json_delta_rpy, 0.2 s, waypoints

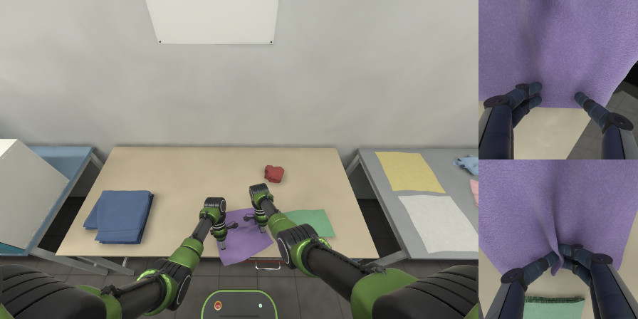R 469 -103 797, 1 0 -100, 97 24 1, 0, tips 0 -7 142, 12 8 144, -12 8 144. L 402 87 799, 1 1 -100, -97 -23 -1, 49, tips 0 34 146, 12 -33 147, -12 -33 147. Base. Head 0 52. Camera 109 0 1797, 62 0 -78, 0 -100 0

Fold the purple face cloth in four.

{"right": {"position": {"x": 0.3, "y": 0.0, "z": -0.8}, "thumb": {"thumb_x": 0.0, "thumb_y": 20.9, "thumb_z": -12.0}, "index": {"index_x": 0.0, "index_y": -16.8, "index_z": -8.0}, "middle": {"middle_x": 0.0, "middle_y": -16.7, "middle_z": -7.9}}, "left": {"position": {"x": 0.0, "y": 0.1, "z": -2.7}, "grip": 0.20, "thumb": {"thumb_x": 0.0, "thumb_y": -18.0, "thumb_z": -5.0}, "index": {"index_x": 0.0, "index_y": 13.5, "index_z": -3.0}, "middle": {"middle_x": 0.0, "middle_y": 13.0, "middle_z": -2.5}}, "base": {"forward": 0.0, "left": 0.1, "turn_left": 0.0}, "head": {"pan": 0.2, "tilt": 0.0}}
